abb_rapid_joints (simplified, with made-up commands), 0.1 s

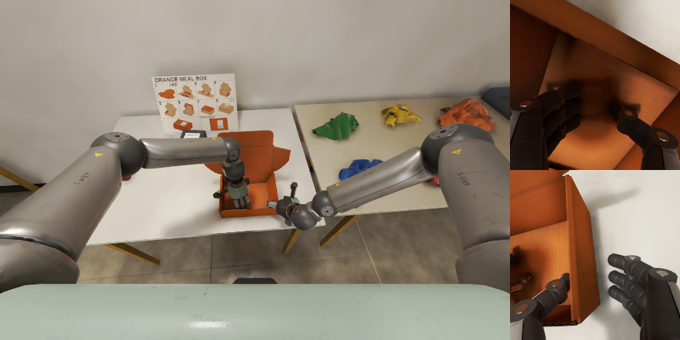R joints 80 30 -139 113 -5 -55 -127, 474 -104 49, 58 18 -79, 2 -98 -21, 42, tips 0 -35 145, 23 25 146, 0 25 146, -23 24 146. L joints 71 15 -107 76 -64 -12 -4, 505 71 20, 0 -1 -100, 90 43 0, 34, tips 0 26 144, 23 -25 146, 0 -25 146, -23 -25 146. Torso joints 839. Base. Head 0 54. Camera 122 -1 776, 58 0 -81, 0 -100 0
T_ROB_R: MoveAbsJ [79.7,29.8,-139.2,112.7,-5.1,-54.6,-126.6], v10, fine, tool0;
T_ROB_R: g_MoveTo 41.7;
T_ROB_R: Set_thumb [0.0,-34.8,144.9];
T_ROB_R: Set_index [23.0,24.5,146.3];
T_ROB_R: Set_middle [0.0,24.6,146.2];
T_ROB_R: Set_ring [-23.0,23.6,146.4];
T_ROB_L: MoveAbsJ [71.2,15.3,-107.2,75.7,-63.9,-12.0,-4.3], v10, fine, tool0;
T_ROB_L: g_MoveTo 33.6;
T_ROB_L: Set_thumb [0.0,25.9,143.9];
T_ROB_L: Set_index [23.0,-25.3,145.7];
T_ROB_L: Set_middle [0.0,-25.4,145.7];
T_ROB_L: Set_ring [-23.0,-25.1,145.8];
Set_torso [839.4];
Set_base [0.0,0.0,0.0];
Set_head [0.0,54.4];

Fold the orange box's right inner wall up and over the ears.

T_ROB_R: MoveAbsJ [78.5,30.9,-137.1,111.8,-5.5,-53.7,-128.4], v100, fine, tool0;
T_ROB_R: g_MoveTo 37.2;
T_ROB_R: Set_thumb [0.0,-33.1,145.1];
T_ROB_R: Set_index [23.0,20.5,146.3];
T_ROB_R: Set_middle [0.0,20.6,146.2];
T_ROB_R: Set_ring [-23.0,18.6,146.4];
T_ROB_L: MoveAbsJ [69.9,14.8,-108.0,73.9,-62.6,-11.7,-5.8], v80, fine, tool0;
T_ROB_L: g_MoveTo 18.6;
T_ROB_L: Set_thumb [0.0,22.8,144.2];
T_ROB_L: Set_index [23.0,-23.5,146.1];
T_ROB_L: Set_middle [0.0,-23.6,146.1];
T_ROB_L: Set_ring [-23.0,-23.5,146.1];
Set_torso [837.1];
